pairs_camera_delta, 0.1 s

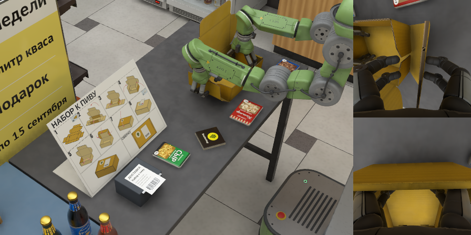R 282 -228 2065, -1 72 70, 79 43 -44, 79, tips 19 -48 147, 18 47 147, -18 48 147, -18 -47 147. L 128 -129 1880, 25 42 87, -56 80 -22, 47, tips 19 32 131, 18 -31 130, -18 -31 130, -18 32 131. Base. Camera 1298, 0 -71 -70

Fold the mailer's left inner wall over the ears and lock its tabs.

R: position x=+3 y=+12 z=+10 rotation rx=+0.1 ry=+0.0 rz=-0.1 grip=-3 thumb thumb_x=+0 thumb_y=+0 thumb_z=+0 index index_x=+0 index_y=-4 index_z=+1 middle middle_x=+0 middle_y=+3 middle_z=+0 ring ring_x=+0 ring_y=-7 ring_z=+0 | L: position x=+15 y=-28 z=+3 rotation rx=+0.0 ry=+0.4 rz=-0.4 grip=-2 thumb thumb_x=+0 thumb_y=-2 thumb_z=-1 index index_x=+0 index_y=+0 index_z=+0 middle middle_x=+0 middle_y=-1 middle_z=+0 ring ring_x=+0 ring_y=-2 ring_z=+0 | base forward=+0 left=+0 turn_left=+0.0
